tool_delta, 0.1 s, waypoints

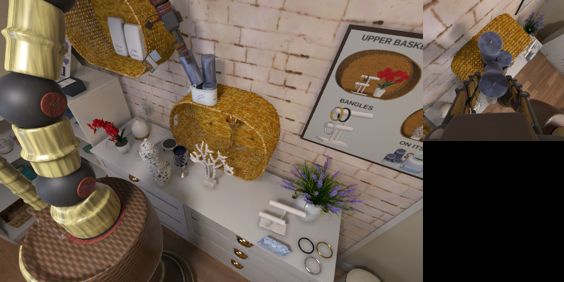R -108 351 875, 36 93 -3, 29 -15 -95, 63. Base. Camera 1113, 0 70 71, 100 0 0

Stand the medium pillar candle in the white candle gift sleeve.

R497499504501499500494 B500500500
